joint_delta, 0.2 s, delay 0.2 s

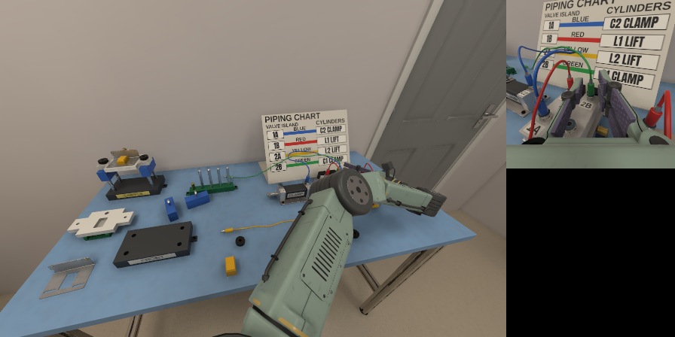R joints 47 106 127 60 -49 -110 65, 670 -543 98, 94 32 -9, 32 -95 -1, 26. Torso joints 590. Base. Camera 242 -25 487, 79 -24 -57, -29 -96 0

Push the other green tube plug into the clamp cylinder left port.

R438621436700497516494500 B500500500
